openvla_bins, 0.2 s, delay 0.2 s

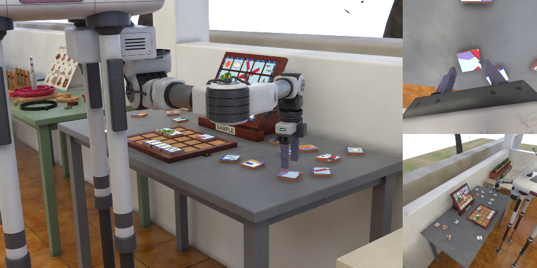R 257 77 1492, 3 97 26, 51 -24 83, 65. Base. Camera 512, -3 -97 -25

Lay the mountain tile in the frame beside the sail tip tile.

129 141 131 128 129 128 151 128 128 128
